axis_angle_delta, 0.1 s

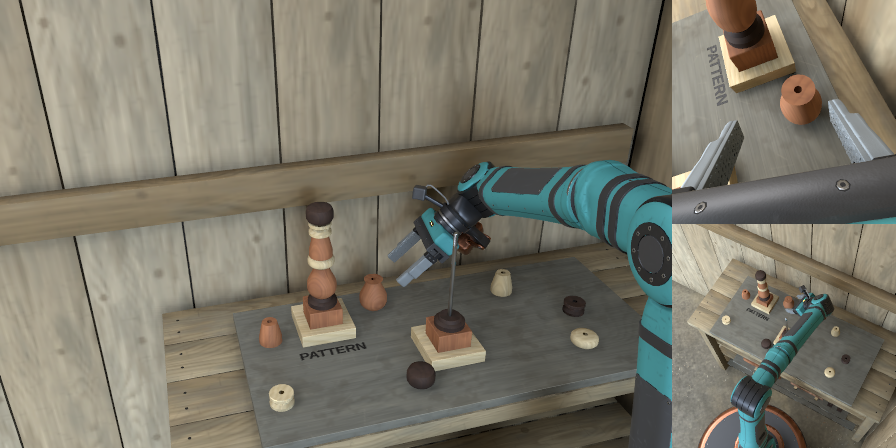R 600 358 899, -17 70 -70, 97 23 0, 80. Camera -521 342 1602, 87 11 -48, 11 -99 -2

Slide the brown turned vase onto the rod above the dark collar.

position: 0.7 4.3 -1.1; rotation: 0.23 -0.19 0.95 1.3
